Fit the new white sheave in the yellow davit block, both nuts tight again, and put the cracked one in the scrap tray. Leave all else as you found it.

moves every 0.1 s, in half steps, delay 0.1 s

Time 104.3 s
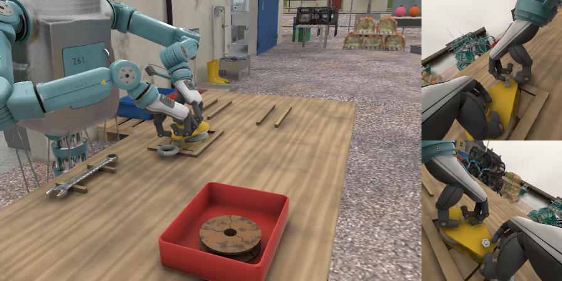C521 R475584474501597526600500496013t517527607i518567608m506543574e384547436 L480584494483597481426500568013t517473606i517432608m506457574e476536592

R490498556 L527500550
R466500534t504502499 L495502549e508498546
R465504483 L461502512e502502512
R476500444 L446498470e495506470
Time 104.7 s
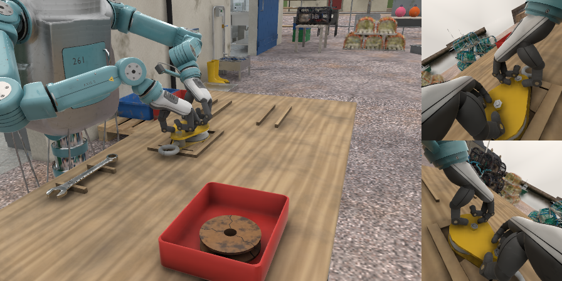C521 R477584482501597526600500496013t517527607i518566608m506543574e386549438 L486584499483597481426500568013t518474607i517434608m506457574e477536599

R510500447 L470500449e491504450
R538502458t499500500 L501502449i501506498e491498452
R537500513i499498499 L538500483e499492490
R522500557 L553500529e508492528
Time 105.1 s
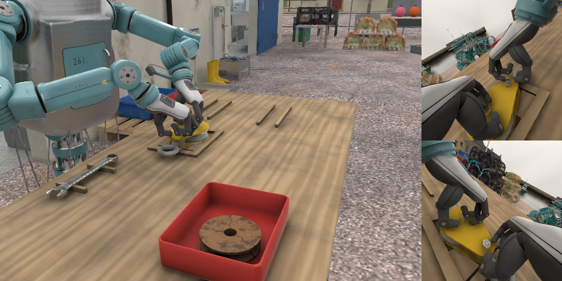C521 R476584474501596526600500496013t518528606i518567608m506543574e384548436 L481584493483597481426500568013t517473606i517433608m506457574e476536592

R491498557 L532500544e508496540
R464500541t507501500 L506500532e505500530
R464504486 L485502507t497497499
R478500443 L474500485t500499500
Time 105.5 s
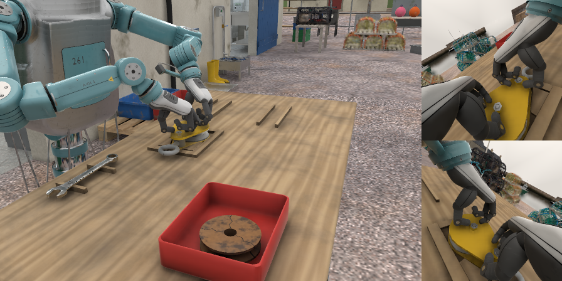C521 R476584483501597526600500496013t516527606i517566607m506543574e386549438 L487584498483597481426500568013t518474607i517434608m506457574e477535598

R510498447 L482500481
R537504461
R540500516
R522498554e535506520
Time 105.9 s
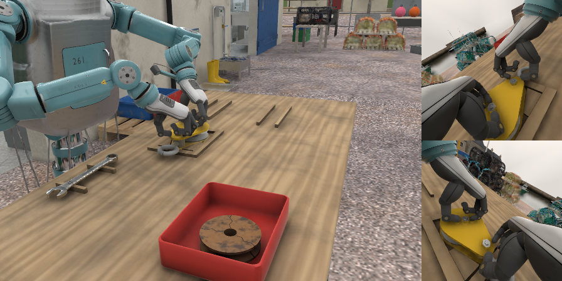C521 R476584474501596526600500496013t518527606i517567608m506543574e384548436 L483584496483597481426500568012t517472606i517434608m506457574e477536596

R498498554t501501500
R485500539t507501500
R487502500t506502499
R491500474t501501500
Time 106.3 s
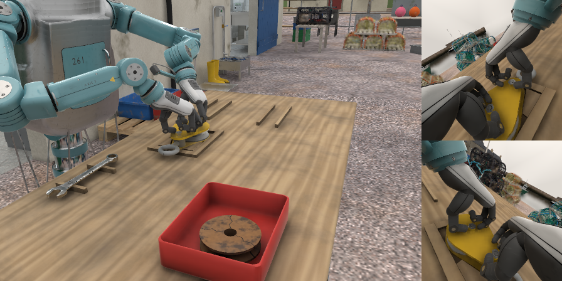C521 R477584482501596526600500496013t516527607i517567607m506543574e388549438 L483584496483597481426500568012t518473606i517434608m506457574e477536595

R496500477
R499500490t499500500
hold
hold
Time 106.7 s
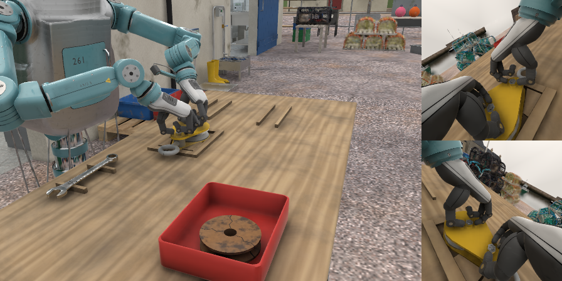C521 R476584478501596526600500496012t518528607i517567607m506543574e385548437 L483584496483597481426500568012t518473606i517434608m506457574e477536596

hold
R495460491 L505458512
R492426481 L507424520
R493438485 L506438516
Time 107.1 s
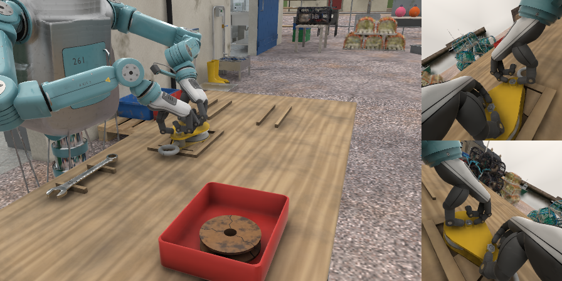C521 R476581478501597526600500496012t517527606i517567607m506543574e385547436 L484581497483597481426500568012t518473606i517434608m506457574e477535596

L501478507
R502498499
hold
hold
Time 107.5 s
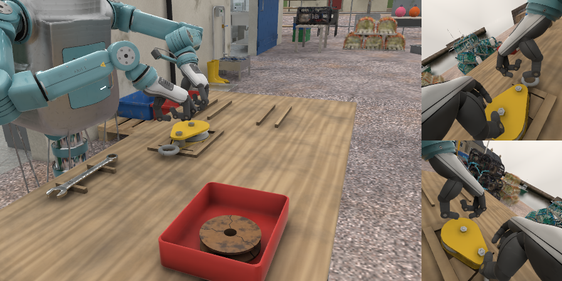C521 R475573476501597526600500496012t517527606i517567607m506543574e385544434 L484573499483597481426500568012t518473606i517434608m506457574e479531598

Rt500499501i500501502m500500501
Rt501493509i499509511m499501512
Rt500480517i501523517m498513533
Rt499469516i502533514m499542547
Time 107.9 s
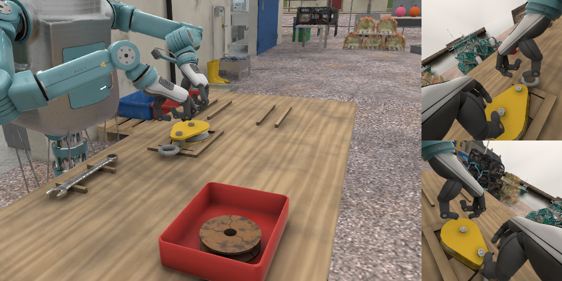C521 R475573476501597526600500496015t518526608i517569611m506543577e385543434 L484573499483597481426500568012t518473606i517434608m506457574e479531598

Rt500470509i505527506m501555539
Rt498478501i506513501m502550519
Ri505506499m502528503
Rm501512499
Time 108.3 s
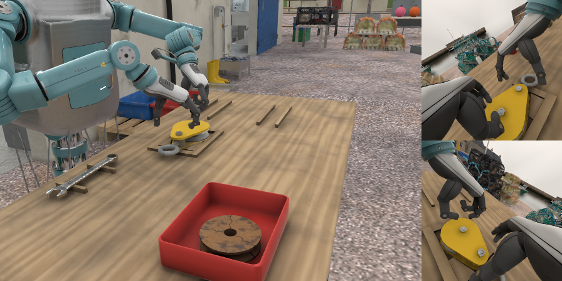C521 R475573476501597526600500496091t517492624i521603625m506594626e385543434 L484573499483597481426500568012t518473606i517434608m506457574e479531598

Rt499498499m500505499
hold
hold
R483500486493508495500t499510501i500495501m500494500 L512494527501502492500t499506500i499494500
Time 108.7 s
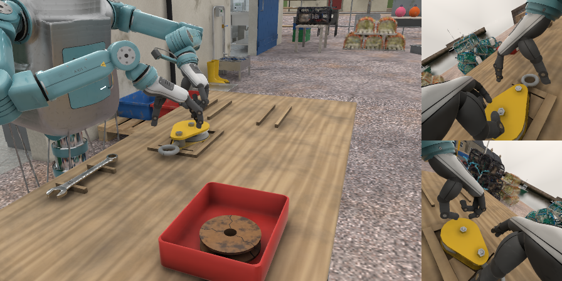C521 R475573476501597526600500496096t516488623i524605624m507606625e385543434 L484573499483597481426500568012t518473606i517434608m506457574e479531598

R464498473486516493500t500516502i500489501m500488500 L521488556501506486500t498511502i499489500e508484556
R446496461481522490500t500517501i500488500m500487500 L530482582503510479500t497515507i498484507e509478582
R440496454478526487500t500514500i500489500m500488500 L534480597502514475500t498516513i499483515e503478597
R432498447478528487500t500512500i500489500m500488500 L537480602502514472500t499514515i499489516e495478606
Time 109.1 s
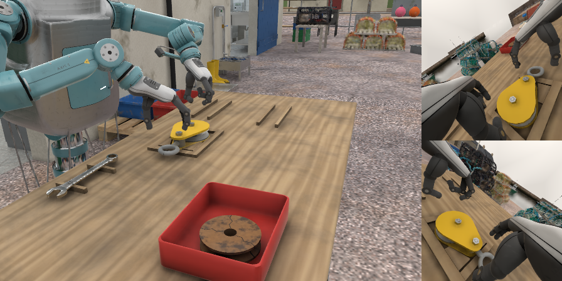C521 R467573469510598515598493484075t515503624i524593625m506594625e378543431 L490571512493598483430508571031t515484611i516421612m506457574e480528608

R429498444477528488500t500514500i500487500m500488500 L538478604504514471500t503510511
R421502438478526492500t500514500i500488500m500488500 L537480602505512472500t501505505i500497503
R418506431482524497500i500489500m500488500 L537480602504512473500i500498501
R417510426491518505500t500502500i500495500m500490500 L537480602504512473500t499500500
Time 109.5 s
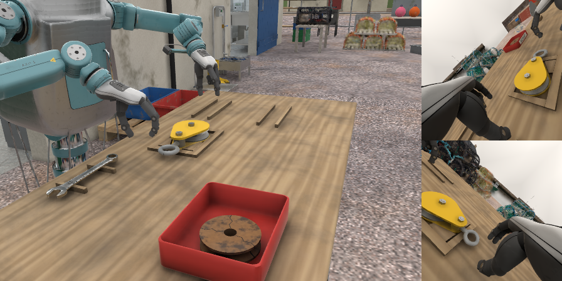C521 R452573456519598497593481467046t515519624i524579625m506580625e361539427 L498566533512598485440520578048t517497624i515411625m506457574e478524631

R417512426498512510500t500501500i500495500m500495500 L537480605504514473500
R417516426504506517500t500499500i500499500m500501500 L538482604504514473500
R420518427507502520500t500505499i500497499m500499499 L536482601504512473500e440470584
R434514435508500519500t500499500i500499500m500499500 L530484585503510476500
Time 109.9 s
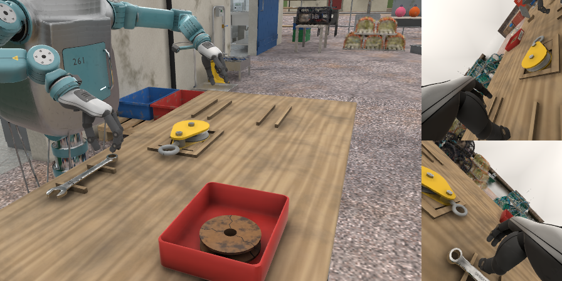C521 R435576441510599495591489461038t515521624i523574625m506574625e342522424 L507562555530594485453529584048t516497624i515410625m506457574e467520652

R450510450507500515500t500503500i500497500m500497500 L525488563501508483500
R472506474t500500501i500499501m500499501 L514494535501504492500
Rt500503500i500499500m500499500
Rt500499500
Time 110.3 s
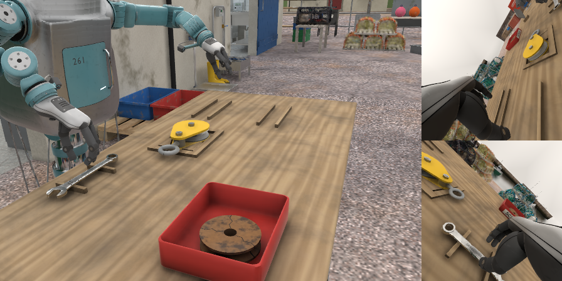C521 R426577432502600499592498460034t515523624i523572625m506572625e334509426 L511560566539591484460532586048t516497624i515410625m506457574e458516663

hold
hold
R501518502t500505500i500495500m500496500
R503534500t500505500
R502542499501500502500m500496500
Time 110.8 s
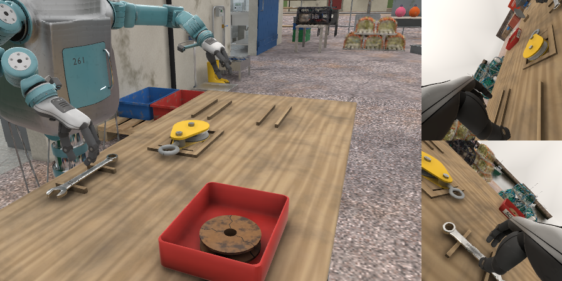C521 R426579432502600499592498460033t515523624i523571625m506571625e334509425 L511559566539591484460532586048t516497624i515410625m506457574e458516663

R500538500t500504500i500495500m500496500
R500530500t500504500i500495500m500496500
R500520500t500504500i500495500m500496500
R500510500t500504500i500495500m500495500
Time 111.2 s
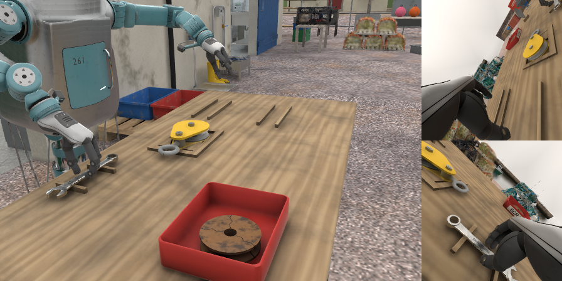C521 R426586432501600500592498460021t515529624i523564625m506565625e336514425 L511559566539591484460532586048t516497624i515410625m506457574e458516663

R500504500t500504500i500495500m500496500
Rt500499500i501500500m500495500
Rt500501500i500498500m500499500
Rt500506498i499497499m500499499
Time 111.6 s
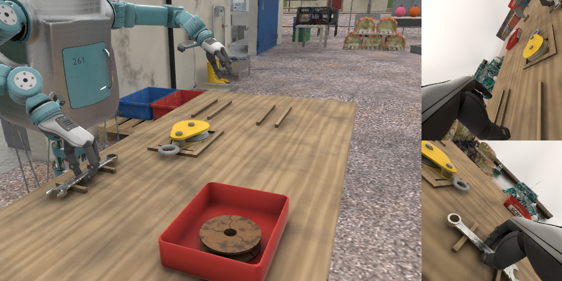C521 R426588432502600499592498460016t515530625i524561626m506561626e336514425 L511559566539591484460532586048t516497624i515410625m506457574e458516663

Rt501511497i499495498m500498498
Rt501512497i499495498m500497498
Rm500496498
Ri499494499
hold
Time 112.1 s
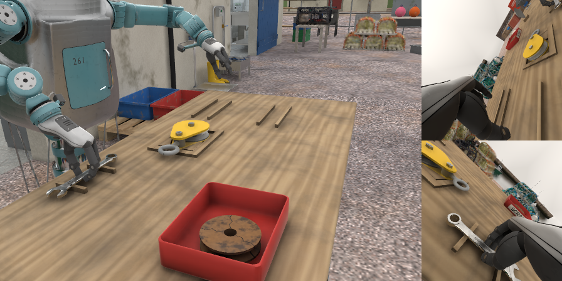C521 R426588432501600500592498460013t516532624i524560625m507561625e336514425 L511559566539591484460532586048t516497624i515410625m506457574e458516663

Rt500509497i499494498
R500496500t501514496i499492497m499494498
R500488500t501516495i499491497m499493498
R500466500t502517494
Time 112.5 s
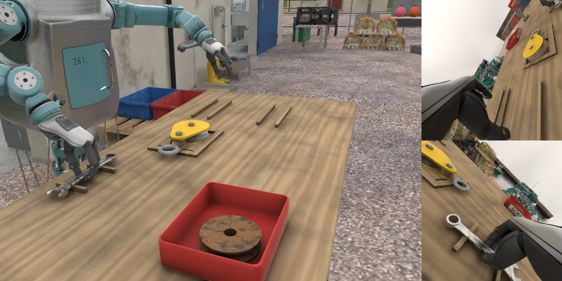C521 R426587432501600500592499460013t515532624i524560625m506561625e336514425 L511560566539591484460532586048t516497624i515410625m506457574e458516663

R500438500m500492497
R506424513500488500500
R515432537500468500500
R524456556500452500500
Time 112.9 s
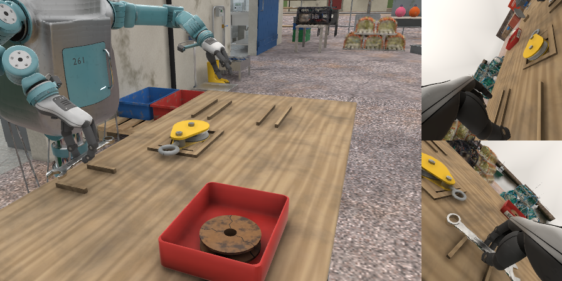C521 R427575434501600499594498466013t515533624i524560626m507561625e334509425 L511559566539591484460532586048t516497624i515410625m506457574e458516663

R530482566500442500500
R532498572501438502500
R532504575501436502500
R532504575500434500500e550560494
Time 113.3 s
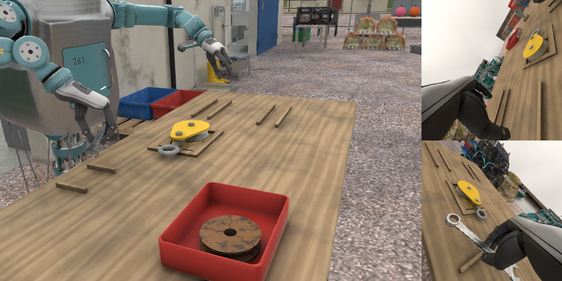C521 R433572448501600500600499507013t515533624i524560626m507561625e338515424 L511559566539591484460532586048t516497624i515410625m506457574e458516663

R532504575502436499500e560556497
R532504575502436499500
R531504574500436500500
R531502574500436500500
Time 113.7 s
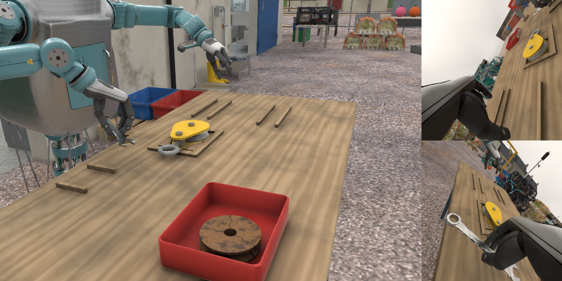C521 R439573464501600501586499551013t515533624i524560626m507561625e351528424 L511560566539591484460532586048t516497624i515410625m506457574e458516663

R532504575500436500500 L500500500
R532504575500436500500
R531506574500436500500
R523510559500450500500
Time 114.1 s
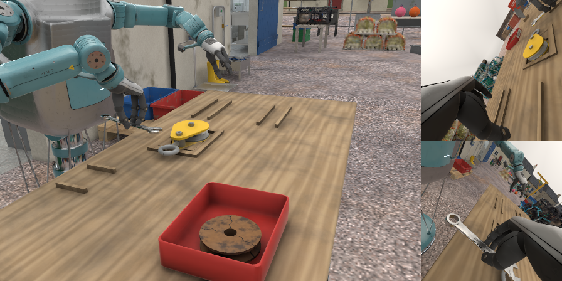C521 R446574480500600501554499584013t515533624i524560626m507561625e369538427 L511559566539591484460532586048t516497624i515410625m506457574e458516663

R514518532500474500500
R505518509500492500500
R500510500t503516495i498491497
hold
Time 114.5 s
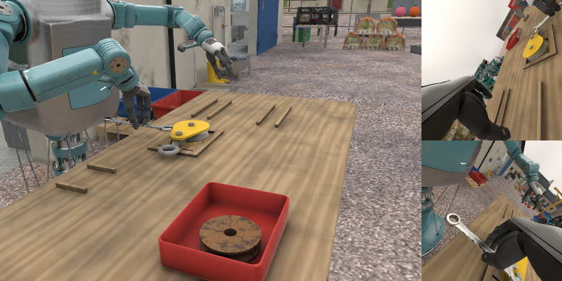C521 R448577486499600501538499592013t515533624i524560626m507561625e380543432 L511559566539591484460532586048t516497624i515410625m506457574e458516663

hold
R503510500503504495500
R507518502504506492500
R513516502503506495500
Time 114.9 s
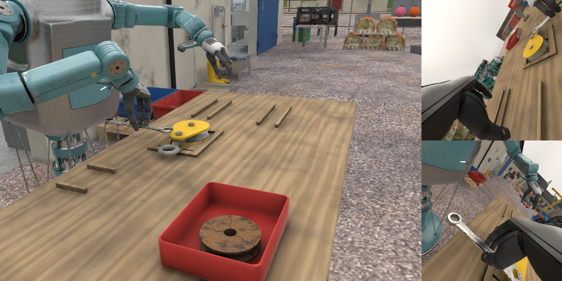C521 R449578486501600503540497592013t516533624i524560626m507561625e379543432 L511560566539591484460532586048t516497624i515410625m506457574e458516663

R515506503
R510502494500496500500
R504498483500490500500
R501498473500480500500
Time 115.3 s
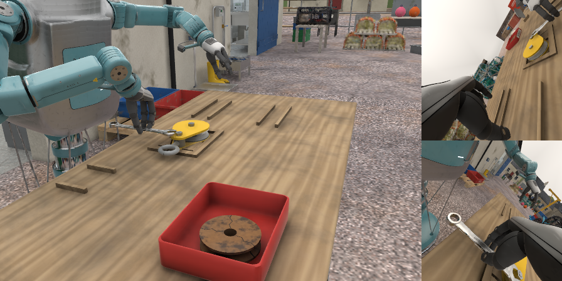C521 R451580485502600503539496592013t516533624i524560626m507561625e379545432 L511560566539591484460532586048t516497624i515410625m506457574e458516663

R501498467499468498500
R504500465499462498500
R507498468500462500500
R509498477500470500500
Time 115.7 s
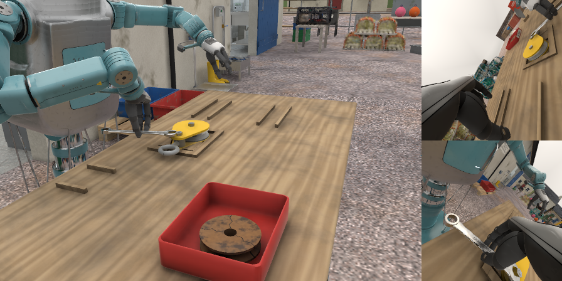C521 R451580479502600504518496598013t517532624i524560626m507561625e382544433 L511559566539591484460532586048t516497624i515410625m506457574e458516663

R511498485502478499500
R510498494500488497500
hold
hold
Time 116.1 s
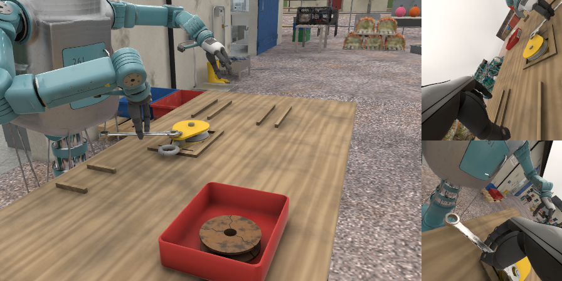C521 R452580477502600505504495600013t517532624i524560626m507561625e386543434 L511560566539591484460532586048t516497624i515410625m506457574e458516663

hold
Rt500516495m499492496
hold
R504498502
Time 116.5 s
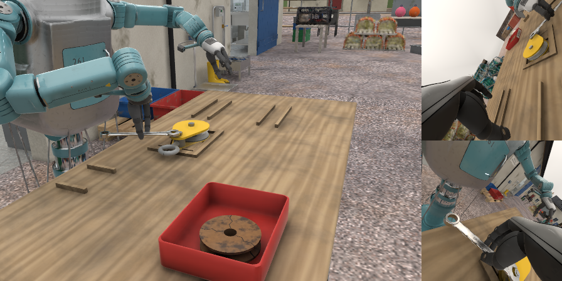C521 R452580477502600505504495600013t517532624i524560626m507561625e386543434 L511559566539591484460532586048t516497624i515410625m506457574e458516663

R513498502
R517500504
R514500504
R508500506500506500500
